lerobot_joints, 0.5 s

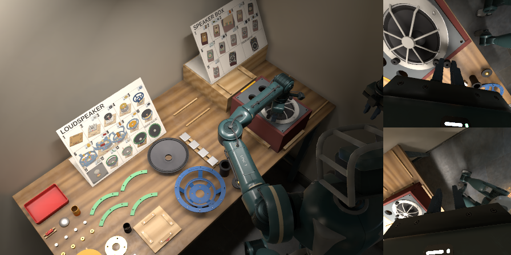R joints 122 56 -96 104 -67 107 116, 409 -271 313, -1 -1 -100, -92 -40 1, 26. L joints 95 16 -86 72 94 -97 127, 530 56 191, -1 0 -100, -94 34 1, 17. Torso joints 379. Base. Camera -374 523 1430, 58 -7 -81, -13 -99 0
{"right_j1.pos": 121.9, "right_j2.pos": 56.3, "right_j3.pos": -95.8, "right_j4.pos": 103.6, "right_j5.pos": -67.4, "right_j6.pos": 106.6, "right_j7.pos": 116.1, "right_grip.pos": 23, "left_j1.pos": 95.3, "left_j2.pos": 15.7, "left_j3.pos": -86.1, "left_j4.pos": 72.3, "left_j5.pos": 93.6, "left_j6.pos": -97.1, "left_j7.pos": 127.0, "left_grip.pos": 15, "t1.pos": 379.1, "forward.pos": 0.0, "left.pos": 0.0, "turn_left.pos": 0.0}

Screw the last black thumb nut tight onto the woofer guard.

{"right_j1.pos": 121.8, "right_j2.pos": 56.3, "right_j3.pos": -95.8, "right_j4.pos": 103.6, "right_j5.pos": -67.4, "right_j6.pos": 106.5, "right_j7.pos": 116.1, "right_grip.pos": 23, "left_j1.pos": 96.0, "left_j2.pos": -3.4, "left_j3.pos": -87.1, "left_j4.pos": 50.6, "left_j5.pos": 93.7, "left_j6.pos": -95.5, "left_j7.pos": 154.6, "left_grip.pos": 0, "t1.pos": 379.4, "forward.pos": 0.0, "left.pos": 0.2, "turn_left.pos": 0.0}
